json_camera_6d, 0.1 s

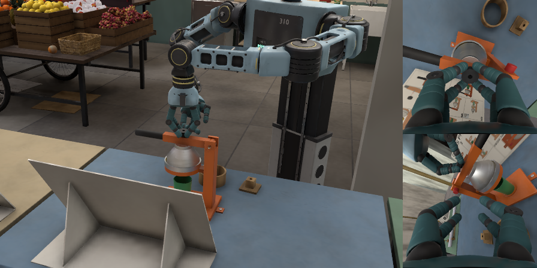R -15 -33 1349, 15 62 -77, -50 72 48, 32, tips 18 -24 131, 19 24 131, -19 24 131, -19 -24 131. L -51 -10 1205, -2 91 41, 100 2 -1, 6, tips 19 12 131, 19 -11 131, -19 -11 131, -19 11 131. Base. Camera 719, 3 -92 -40
{"right": {"position": [-0.015, -0.033, 1.349], "rotation": [-0.851, -0.312, -0.422, -0.502, 0.717, 0.483], "gripper": 0.032, "thumb": [0.018, -0.024, 0.131], "index": [0.019, 0.024, 0.131], "middle": [-0.019, 0.024, 0.131], "ring": [-0.019, -0.024, 0.131]}, "left": {"position": [-0.051, -0.010, 1.205], "rotation": [0.015, -0.410, 0.912, 1.000, 0.021, -0.007], "gripper": 0.006, "thumb": [0.019, 0.012, 0.131], "index": [0.019, -0.011, 0.131], "middle": [-0.019, -0.011, 0.131], "ring": [-0.019, 0.011, 0.131]}, "base": [0.000, 0.000, 0.000]}

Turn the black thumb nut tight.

{"right": {"position": [-0.015, -0.033, 1.349], "rotation": [-0.851, -0.312, -0.422, -0.503, 0.716, 0.484], "gripper": 0.032, "thumb": [0.018, -0.025, 0.130], "index": [0.019, 0.024, 0.131], "middle": [-0.019, 0.024, 0.131], "ring": [-0.019, -0.024, 0.131]}, "left": {"position": [-0.050, -0.010, 1.206], "rotation": [-0.122, -0.412, 0.903, 0.992, -0.036, 0.118], "gripper": 0.026, "thumb": [0.019, 0.022, 0.131], "index": [0.019, -0.022, 0.131], "middle": [-0.019, -0.022, 0.131], "ring": [-0.019, 0.022, 0.131]}, "base": [0.000, 0.000, 0.000]}
